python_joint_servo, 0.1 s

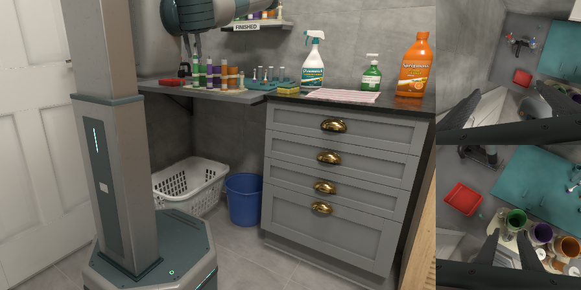R joints 101 7 -81 134 -99 97 106, 418 62 1038, 39 14 -91, 34 -94 0, 39. L joints 158 28 -128 95 130 -103 70, 497 264 1335, 7 31 -95, 42 -87 -25, 128. Torso joints 666. Base. Camera -654 -836 1093, 76 55 -35, 58 -81 -1
right.servo_j([1.763, 0.130, -1.421, 2.335, -1.728, 1.691, 1.851])
right.gripper.move(0.039)
left.servo_j([2.764, 0.485, -2.229, 1.653, 2.272, -1.797, 1.214])
left.gripper.move(0.128)
torso.move(0.666)
base.move(0.000, 0.000, 0.000)

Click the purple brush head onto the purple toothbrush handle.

right.servo_j([1.770, 0.129, -1.412, 2.348, -1.714, 1.695, 1.865])
